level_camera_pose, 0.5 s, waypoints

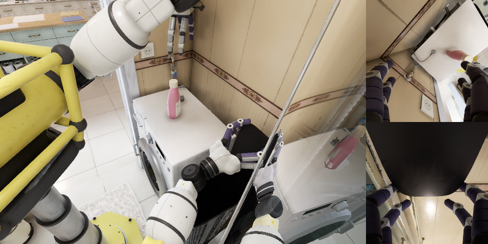R 342 600 578, 84 -25 47, -49 0 87, 185, tips 29 -102 234, 29 108 234, -29 70 235, -29 -67 235. L 0 384 1092, 0 100 0, -26 0 -97, 202, tips 29 117 235, 29 -117 234, -29 -117 234, -29 117 234. Camera 1592, 1 67 74, 100 -2 0
R585650395584475547451500587185t500500500i500500500m500500500r500500500 L500596523500600500474500403202t500500500i500500500m500500500r500500500

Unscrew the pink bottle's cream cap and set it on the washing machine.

R575651389584475547451500587202t501489500i500509501m500542500r500456500
